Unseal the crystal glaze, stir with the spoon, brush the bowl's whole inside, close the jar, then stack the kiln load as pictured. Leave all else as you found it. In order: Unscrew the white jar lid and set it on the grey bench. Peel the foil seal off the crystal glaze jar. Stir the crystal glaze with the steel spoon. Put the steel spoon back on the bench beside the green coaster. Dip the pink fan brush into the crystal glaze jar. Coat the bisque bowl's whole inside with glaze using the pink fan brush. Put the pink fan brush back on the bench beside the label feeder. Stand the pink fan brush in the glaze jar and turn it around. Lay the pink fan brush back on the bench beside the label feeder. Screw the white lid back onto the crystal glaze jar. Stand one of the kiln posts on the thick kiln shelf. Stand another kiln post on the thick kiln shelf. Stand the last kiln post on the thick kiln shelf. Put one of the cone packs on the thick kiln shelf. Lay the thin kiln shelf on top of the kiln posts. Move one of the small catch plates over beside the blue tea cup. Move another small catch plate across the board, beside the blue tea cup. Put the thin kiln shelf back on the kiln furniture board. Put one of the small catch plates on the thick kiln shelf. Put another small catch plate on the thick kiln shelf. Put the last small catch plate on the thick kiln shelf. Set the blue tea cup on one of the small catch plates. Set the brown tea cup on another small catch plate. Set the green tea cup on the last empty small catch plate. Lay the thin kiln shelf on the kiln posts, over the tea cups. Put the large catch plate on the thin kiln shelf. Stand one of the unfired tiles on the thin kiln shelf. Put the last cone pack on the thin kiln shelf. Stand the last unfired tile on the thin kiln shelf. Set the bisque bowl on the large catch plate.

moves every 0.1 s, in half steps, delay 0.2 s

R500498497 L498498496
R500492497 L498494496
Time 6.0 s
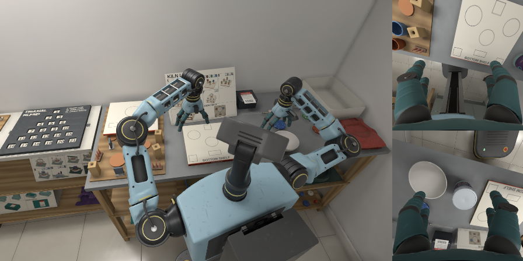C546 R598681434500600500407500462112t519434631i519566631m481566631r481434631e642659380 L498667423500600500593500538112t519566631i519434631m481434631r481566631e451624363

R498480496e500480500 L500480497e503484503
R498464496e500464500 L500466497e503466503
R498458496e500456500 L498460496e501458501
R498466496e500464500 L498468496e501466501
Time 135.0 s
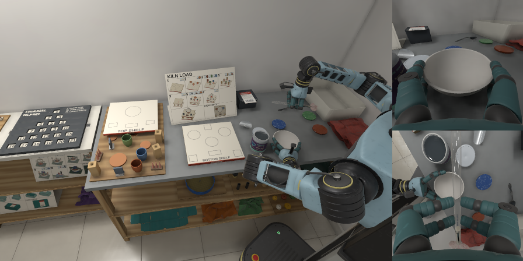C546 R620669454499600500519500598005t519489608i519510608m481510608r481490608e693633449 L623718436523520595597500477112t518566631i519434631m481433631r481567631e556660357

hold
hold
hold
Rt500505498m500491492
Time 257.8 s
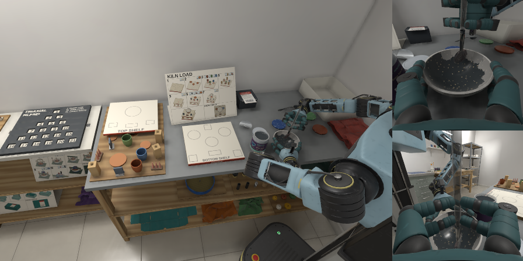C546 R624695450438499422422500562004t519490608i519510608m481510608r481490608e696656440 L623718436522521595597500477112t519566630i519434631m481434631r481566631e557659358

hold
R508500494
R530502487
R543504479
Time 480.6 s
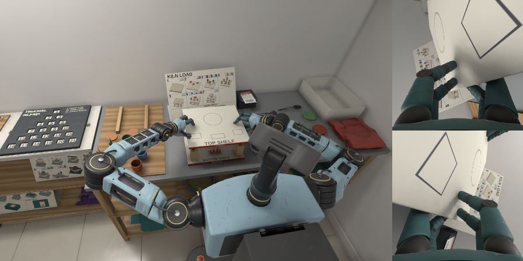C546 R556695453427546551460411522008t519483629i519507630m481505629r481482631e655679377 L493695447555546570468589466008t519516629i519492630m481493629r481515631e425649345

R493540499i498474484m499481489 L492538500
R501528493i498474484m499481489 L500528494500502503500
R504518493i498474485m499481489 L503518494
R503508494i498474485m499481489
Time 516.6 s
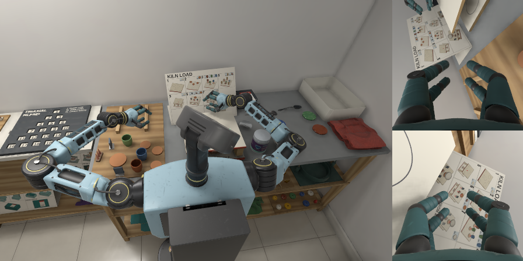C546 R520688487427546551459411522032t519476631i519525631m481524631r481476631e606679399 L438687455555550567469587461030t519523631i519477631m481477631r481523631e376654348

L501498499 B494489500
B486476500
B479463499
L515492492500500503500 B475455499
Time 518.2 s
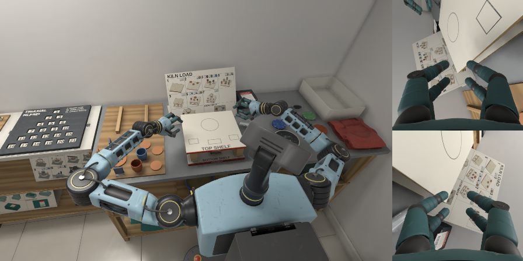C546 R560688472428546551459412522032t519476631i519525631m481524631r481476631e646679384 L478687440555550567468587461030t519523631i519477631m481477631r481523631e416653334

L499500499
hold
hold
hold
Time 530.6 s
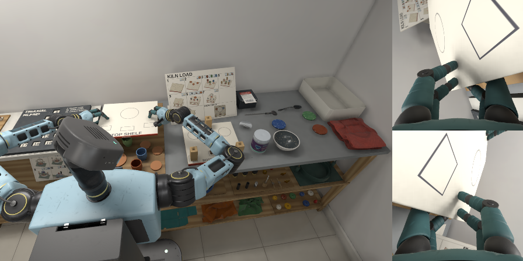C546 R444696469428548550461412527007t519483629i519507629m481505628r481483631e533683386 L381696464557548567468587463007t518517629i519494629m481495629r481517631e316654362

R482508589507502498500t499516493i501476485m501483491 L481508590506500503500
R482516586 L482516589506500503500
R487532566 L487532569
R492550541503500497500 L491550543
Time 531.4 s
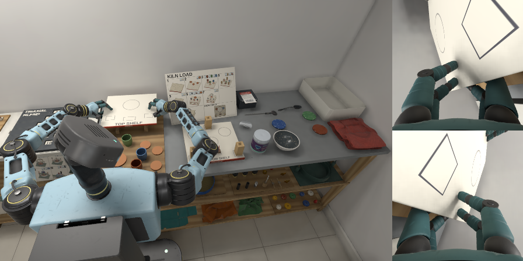C546 R439710496427546551461411524007t518483629i519507629m481505628r481483631e511689397 L376709491557546568468589467007t518517630i519494629m481495629r481517631e332672378

R501532496e483508501 L500532494
R501522493e486506501 L500522494
R501512493e489502501 L501512493
Re490500502 Lm500521488
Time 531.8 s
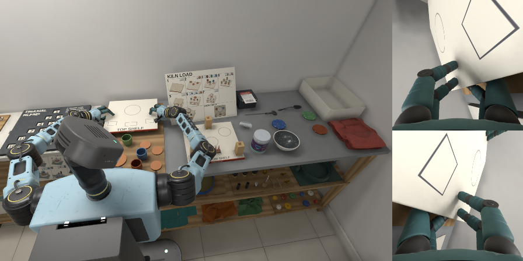C546 R439719496427545552461411524007t518483629i519507629m481505628r481483631e510692396 L376718491557546569468589467007t518517630i519494629m481495629r481517631e334677378

hold
hold
hold
R501500496501500499500t500514494i500477486m500484492r500533479 L501498496501500501500t500485494i500524485m500519489r500466479
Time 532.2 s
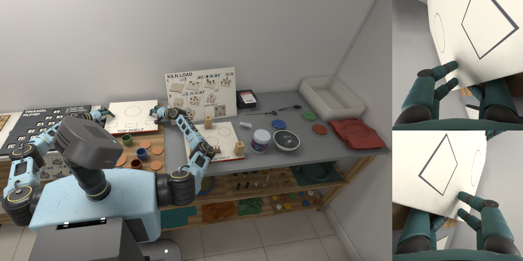C546 R439720496427545552461411524007t518484629i519507629m481506629r481484631e509693396 L376720491557546569468589467007t518517630i519494629m481495629r481517631e334677378

Rt500507498i500489495m500493497r500517492 Lt500493498i500511495m500509496r500483492
Rt500499500i500501500m500501500r500499500 Lt500501500i500499500m500499500r500501500
Rt500497500i500502500m500502500r500497500 Lt500503500i500497500m500497500r500503500
Rt500495500i500504500m500504500r500496500 Lt500504500i500496500m500495500r500504500
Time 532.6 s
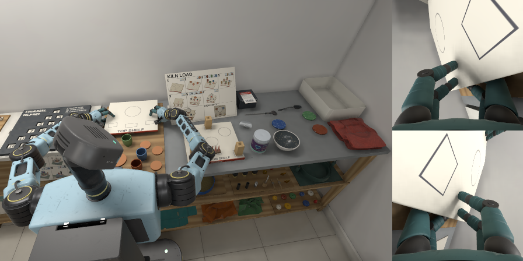C546 R439720496427545552461411523008t518483629i519508629m481506629r481483631e509693396 L376720491557545569469589468008t518518630i519493629m481495629r481518631e335678378

Rt500492501i500513501m500514501r500494500 Lt500507501i500485501m500484501r500506500
R500500497i500516501m500518501 Lt500509501i500484501m500484501
Rt500498501m500515502 Lt500506501i500488501m500487501r500502500
Ri500506501m500507501 Lt500500501
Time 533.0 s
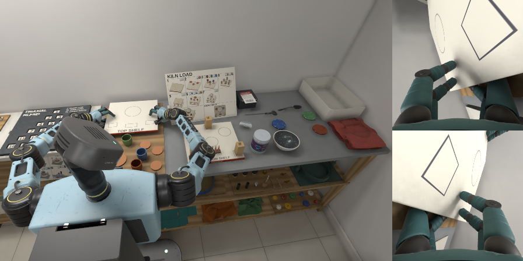C546 R439720495428545552461411523022t518477630i519515630m481514629r481478631e509693396 L376720491556545569468589468022t518524630i519485630m481486630r481523631e335678378

R506496484497500500500t500501501 L490498491497500500500t500496500
R511494467496500499500t501500501 L478496480493500499500
R514494451494500497500e549496482 L466494472490500499500t500498500
R515494444493500496500e553492480 L463494467490500499500
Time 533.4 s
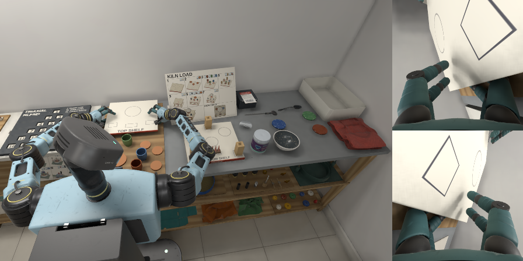C546 R439720494428546551460411524032t518476631i519525631m481525631r481476631e512693395 L375720490556546568467589467032t518525631i519477631m481477631r481525631e333677377

R522494445 L457494464
R534496450496498499500 L454492464
R544496456497498500500 L463468469
R552494460497498500500t499500500 L478440480
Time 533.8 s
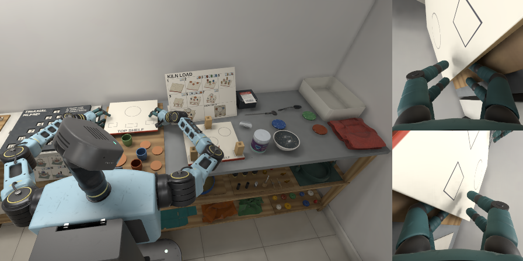C546 R443719485429549550459413527032t519476631i519524631m481525631r481476631e522692390 L368719485556549566468587462031t518524631i519477631m481476631r481524631e327675373

R548474468 L491414489499500501500
R540448477 L497406495
R523418486 L500424497
R511400494
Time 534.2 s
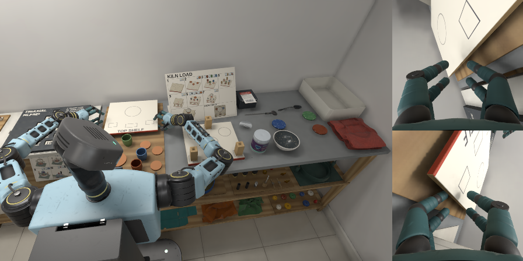C546 R452717479429550549458414528032t518476631i519524631m481525631r481476631e531690385 L363708482556550566468587462031t518524631i519477631m481476631r481524631e322668369

R503418497 L500486497
R500452497
hold
hold
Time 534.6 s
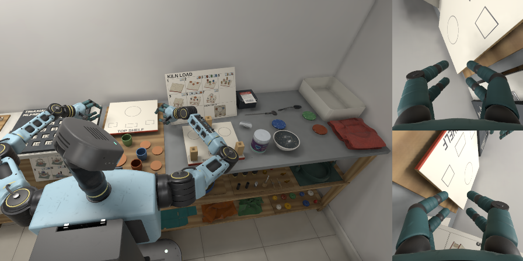C546 R454702478429550549458414528032t518476631i519524631m481525631r481476631e533685386 L363701481556550566467586462031t518524631i519477631m481476631r481524631e322665369

hold
hold
hold
hold
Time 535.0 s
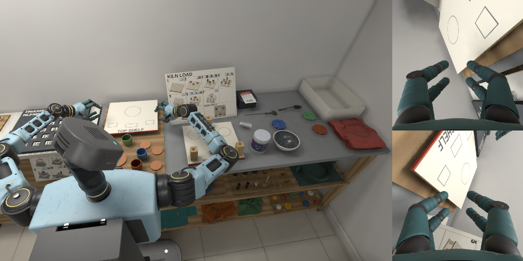C546 R454701477429550549458414528032t518476631i519524631m481525631r481476631e533685386 L363701481556550566467587462031t518524631i519477631m481476631r481524631e322665369

hold
hold
hold
hold
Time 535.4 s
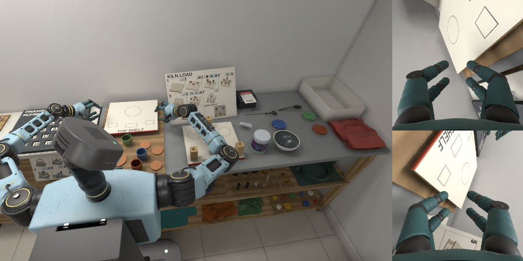C546 R454701477429550549458413528032t518476631i519524631m481525631r481476631e533685386 L363701481556550566467587462031t518524631i519477631m481476631r481524631e322665369

hold
hold
hold
hold
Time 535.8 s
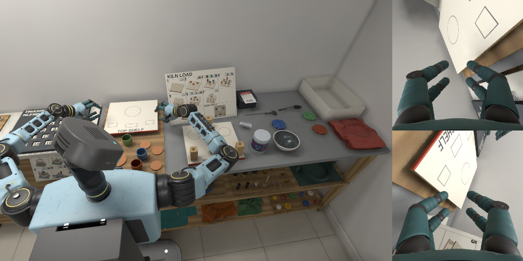C546 R454701477429550549458414528032t518476631i519524631m481525631r481476631e533685386 L363701481556550566467587462031t518524631i519477631m481476631r481524631e322665369

hold
hold
hold
hold
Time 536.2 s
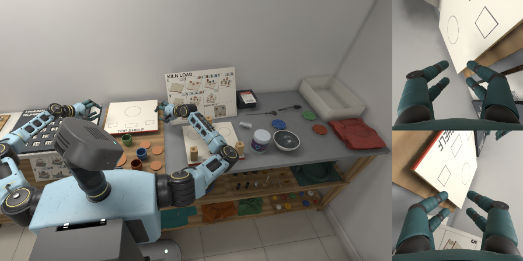C546 R454701477429550549458414528032t518476631i519524631m481525631r481476631e533685386 L363701481556550566467587462031t518524631i519477631m481476631r481524631e322665369

hold
hold
hold
R523478475 L480496466505522512500t500504500i500496501m500496501r500503500
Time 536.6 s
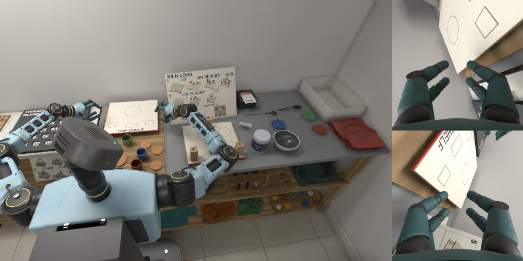C546 R454701477429550549458414528032t518476631i519524631m481525631r481476631e533685386 L363701481556550566467587462031t518524631i519477631m481476631r481524631e322665369

R546456452e548470465 L458496433509546526500t500513500i500486501m500487501r500513500
R563442436 L443492408512562538500
R566436430 L441492401513566539500i500490500m500490500
R566438433 L441494401512566540500
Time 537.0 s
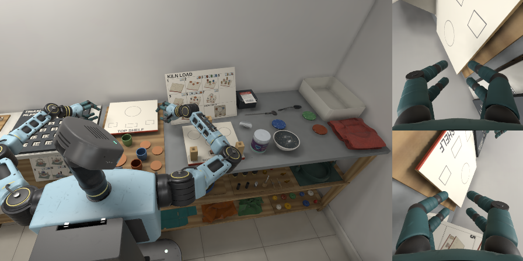C546 R459697473429550549459413528032t518476631i519524631m481525631r481476631e540681380 L359701475561554558453584471045t518531631i519470632m481470632r481530632e318665365

R562444437499498501500 L441496404511566539500
R542462457 L441496404509566541500
R520480478 L441494404509568541500
L441494404509568541500
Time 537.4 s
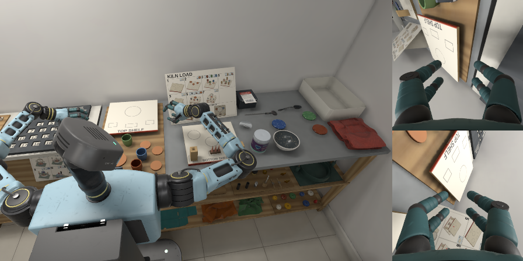C546 R470686461429550550459413528032t518476631i519524631m481525631r481476631e549673369 L348701457565566537428570502057t518537631i519463631m481463631r481537631e313663359

L441496404509568541500
L442494403511566539500
L444494401511566539500
L444494401509566541500
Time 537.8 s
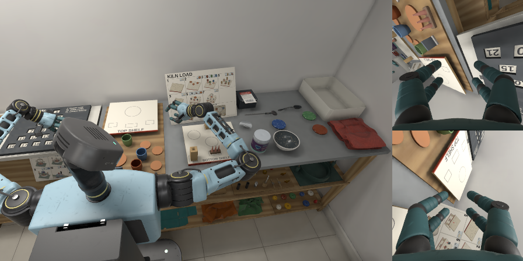C546 R471685460428550549459413528032t518476631i519524631m481525631r481476631e549673368 L338700439557580517421549538057t518537631i519463631m481463631r481537631e310661352

L444494401509568541500
L444496401509568541500
L444496401509566541500
L444496401509566541500
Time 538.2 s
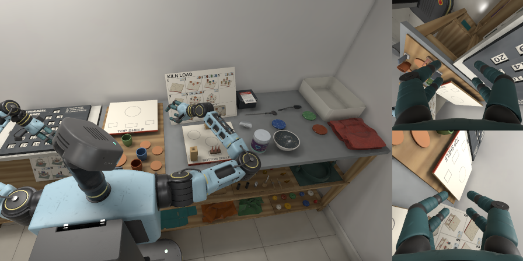C546 R471685460428550549459413528032t518476631i519524631m481525631r481476631e549673368 L327700422540592503434526571057t518537631i519463631m481463631r481537631e306659342

L444494401509566541500
L444496401509566541500
L448496405508562539500
L465498434506544527500
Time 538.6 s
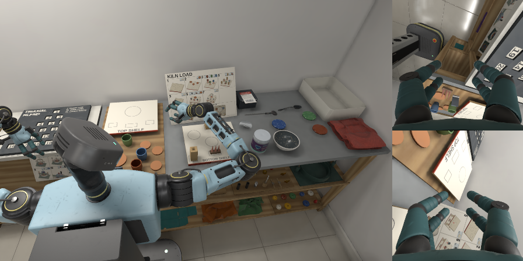C546 R471685460428550549459413528032t518476631i519524631m481525631r481476631e549673368 L316699404516599499464507593057t518537631i519463631m481463631r481537631e303660327

L484498467
hold
hold
L500498497499500501500
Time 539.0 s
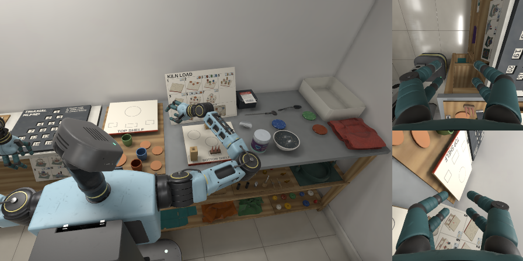C546 R471685460428550549459413528032t518476631i519524631m481525631r481476631e549673369 L310699394501600501487499599057t518537631i519463631m481463631r481537631e303661319

hold
hold
hold
R503500497
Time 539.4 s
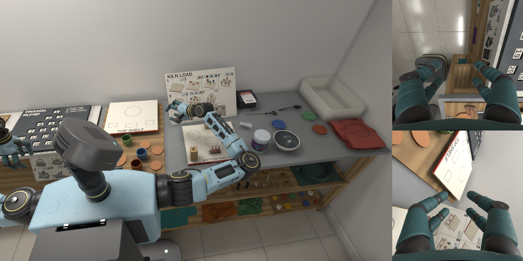C546 R471685460428550549459413528032t518476631i519524631m481525631r481476631e549673369 L310699394500600500487500599057t518537631i519463631m481463631r481537631e303661319

R504500498
hold
hold
hold
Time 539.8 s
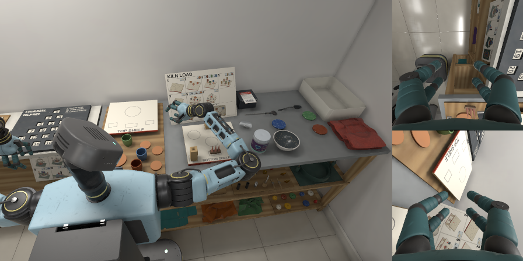C546 R472685460428550549459413528032t518476631i519524631m481525631r481476631e549673368 L310699394500600500487500599057t518537631i519463631m481463631r481537631e303661319

hold
B500495498
B499484495
B497471492
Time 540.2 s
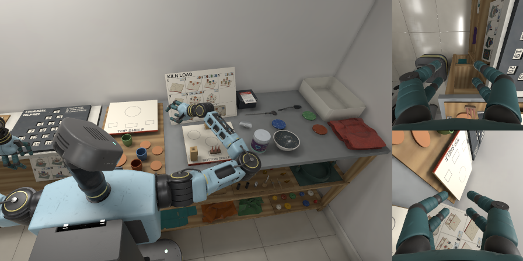C546 R472685460428550549459413528032t518476631i519524631m481525631r481476631e550673368 L310699394500600500487500599057t518537631i519463631m481463631r481537631e304661319

B496460489
B495450486
B495443484
B494440483
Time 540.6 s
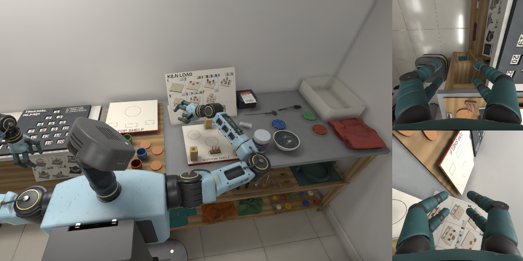C546 R490685459430550551459413529032t518476631i519524631m481525631r481476631e569673364 L326699397500600500490500599057t518537631i519463631m481463631r481537631e321661324

B494439483
B494441483
B495446485
L499500499 B496454487
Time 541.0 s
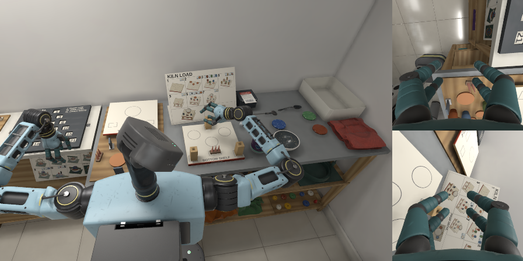C546 R528685456433550555461413532032t518476631i519524631m481525631r481476631e597673358 L361699404500600500496500600057t518537631i519463631m481463631r481537631e348661330

B497464490
B498476493
B499489496
B501493497
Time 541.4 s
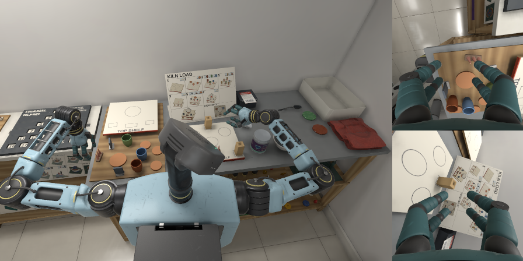C546 R549685454434550557463413533032t518476631i519524631m481525631r481476631e615673354 L380699407500600500499500600057t518537631i519463631m481463631r481537631e365661334

B504485496
B507472492
B510460488
B512450485
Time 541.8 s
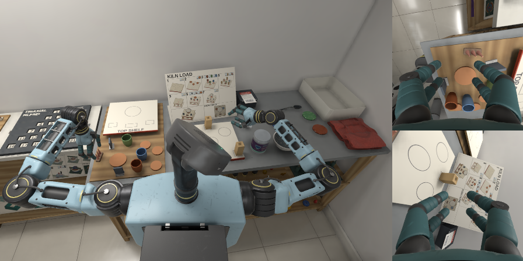C546 R553684454436550558462414533032t518476631i519524631m481525631r481476631e623673353 L384700409501600500500500600057t518537631i519463631m481463631r481537631e372661337

B513443483
B514440481
B514440481
B513442483
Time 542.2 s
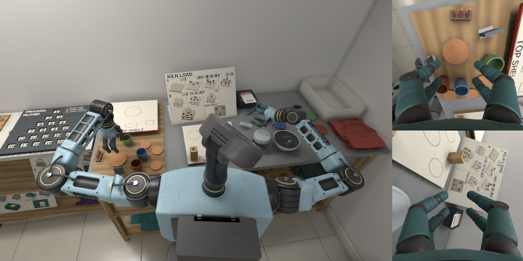C546 R585685456438550561464413535032t518476631i519524631m481525631r481476631e649673352 L414699420500600500505500600057t518537631i519463631m481463631r481537631e397661349

B512448485
B510457487
B508467489
B505479493
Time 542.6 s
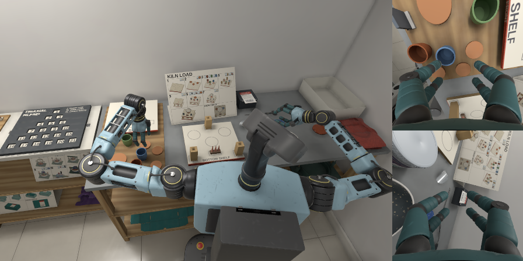C546 R617685457441550564466413537032t518476631i519524631m481525631r481476631e673673350 L444699429500600500510500600057t518537631i519463631m481463631r481537631e422661358

hold
hold
hold
hold
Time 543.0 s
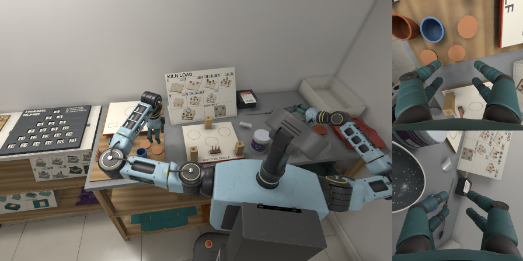C546 R626685457442550565467413537032t518476631i519524631m481525631r481476631e679673349 L453699432500600500511500599057t518537631i519463631m481463631r481537631e428661361

hold
hold
hold
hold
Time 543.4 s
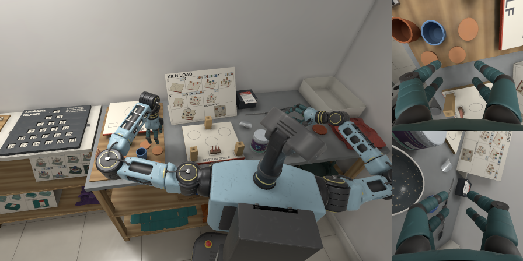C546 R626685457442550565467413537032t518476631i519524631m481525631r481476631e679673349 L453699432500600500511500599057t518537631i519463631m481463631r481537631e428661361

hold
hold
hold
hold
